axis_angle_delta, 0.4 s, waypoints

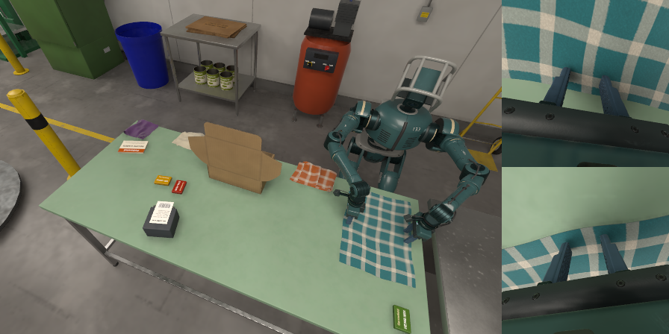R 614 -154 840, 1 10 -100, -100 1 -1, 44. L 612 102 837, 0 -14 -99, -100 1 0, 44. Base. Camera 1364 -392 1857, -64 -22 -74, -36 93 2

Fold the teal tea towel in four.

right position: 0.0 0.1 -0.7
left position: 0.0 -0.1 -0.7
